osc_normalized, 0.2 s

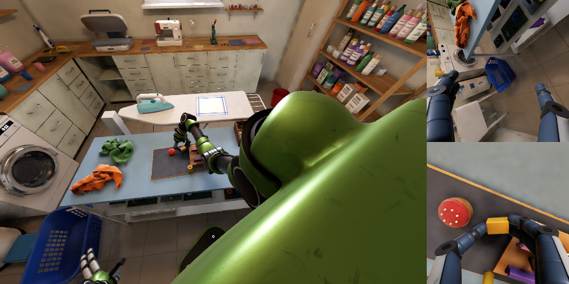R 632 -346 41, 1 5 -100, -18 -98 -5, 34, tips 0 -26 145, 12 25 146, -12 25 146. L 369 251 142, 72 8 -69, -69 -7 -72, 126, tips 0 75 145, 12 -74 147, -12 -74 147. Base. Head -48 52. Camera 84 -57 855, 41 -46 -79, -74 -67 0

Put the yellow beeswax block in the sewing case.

[-0.059, -0.123, 0.238, 0.002, -0.001, -0.165, 0.69, 0.000, 0.000, 0.000, 0.000, 0.000, 0.000, 0.000, 0.000, 0.000, 0.000, 0.000, 0.000, 0.000, 0.000, 0.000, -1.00, 0.000, 0.000, 0.000, 0.000, 0.000, 0.000, 0.000, 0.000, 0.000, 0.000, 0.000, 0.000, 0.000, 0.000]
